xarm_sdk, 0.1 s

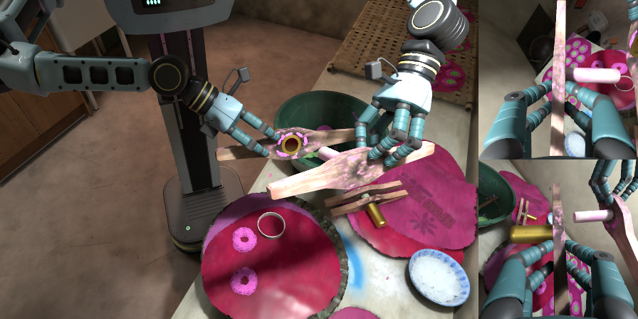R 505 102 471, 42 70 -57, 83 -4 56, 10, tips 19 -12 130, 19 15 130, -19 15 131, -19 -11 130. L 632 247 528, 50 -55 -67, -83 -9 -54, 10, tips 18 14 129, 19 -13 131, -19 -13 131, -19 14 130. Camera 879 -62 917, -60 18 -78, 29 96 -1
right.set_servo_cartesian([504.7, 101.6, 471.5, 135.7, -36.8, 117.5])
right.set_gripper_position(78)
right.move_thumb(18.5, -11.8, 129.8)
right.move_index(18.6, 14.6, 130.4)
right.move_middle(-18.6, 15.3, 130.6)
right.move_ring(-18.6, -11.2, 130.2)
left.set_servo_cartesian([632.4, 247.2, 528.4, -141.0, -30.1, -106.1])
left.set_gripper_position(78)
left.move_thumb(18.4, 13.8, 129.1)
left.move_index(18.6, -12.6, 130.5)
left.move_middle(-18.6, -13.0, 130.5)
left.move_ring(-18.6, 13.5, 130.1)

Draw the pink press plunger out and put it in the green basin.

right.set_servo_cartesian([505.0, 101.8, 471.9, 135.6, -36.9, 117.5])
right.set_gripper_position(0)
right.move_thumb(18.5, 23.3, 105.7)
right.move_index(18.6, -35.3, 74.5)
right.move_middle(-18.6, -34.6, 78.8)
right.move_ring(-18.6, 35.9, 85.2)
left.set_servo_cartesian([629.7, 306.4, 506.1, -141.7, -30.6, -97.8])
left.set_gripper_position(0)
left.move_thumb(18.5, -21.3, 104.3)
left.move_index(18.6, 35.9, 80.2)
left.move_middle(-18.6, 36.0, 80.2)
left.move_ring(-18.6, -35.4, 82.2)
